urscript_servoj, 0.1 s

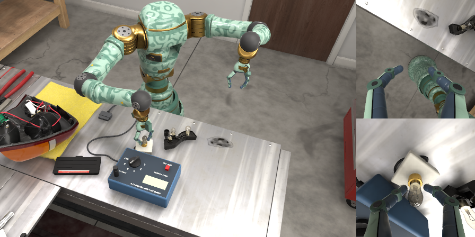R joints 85 54 -65 96 76 -98 -68, 473 -245 47, 15 -2 -99, -26 96 -6, 22, tips 0 -17 97, 0 16 97. L joints 111 41 -76 91 -79 98 -56, 461 119 172, 12 -19 -97, -35 -93 14, 33, tips 0 22 97, 0 -22 96. Torso joints 232. Camera 1151 -484 919, -61 33 -72, 43 90 5
servoj([1.4872, 0.9434, -1.1365, 1.6683, 1.3333, -1.7059, -1.1843]) # right
rq_move(189) # right
set_thumb([0.000, -0.017, 0.097]) # right
set_index([0.000, 0.016, 0.097]) # right
servoj([1.9426, 0.7085, -1.3320, 1.5937, -1.3775, 1.7073, -0.9753]) # left
rq_move(152) # left
set_thumb([0.000, 0.022, 0.097]) # left
set_index([0.000, -0.022, 0.096]) # left
set_torso([0.232])

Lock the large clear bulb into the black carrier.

servoj([1.5183, 0.9368, -1.1234, 1.6611, 1.3497, -1.7433, -1.1864]) # right
rq_move(150) # right
set_thumb([0.000, -0.023, 0.096]) # right
set_index([0.000, 0.022, 0.097]) # right
set_thumb([0.000, 0.023, 0.097]) # left
set_index([0.000, -0.022, 0.097]) # left
